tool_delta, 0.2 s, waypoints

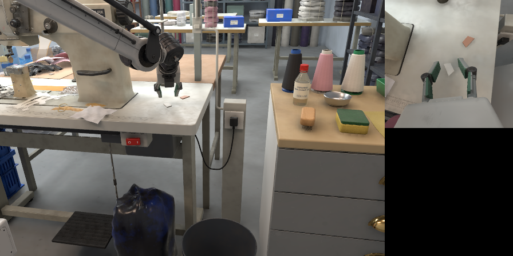R -99 364 1140, -9 77 63, 99 -1 14, 48. Base. Camera 1173, -1 41 91, 100 2 0

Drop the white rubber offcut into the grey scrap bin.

R498496502516500483500
